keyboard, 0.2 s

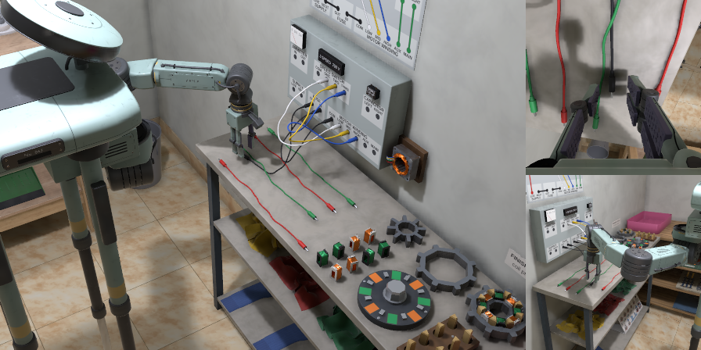R -44 1174 1624, 5 100 5, -74 7 -67, 39. Base. Camera 1223, 1 62 78, 100 -1 0

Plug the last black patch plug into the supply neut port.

> a5 f8 w5 x19
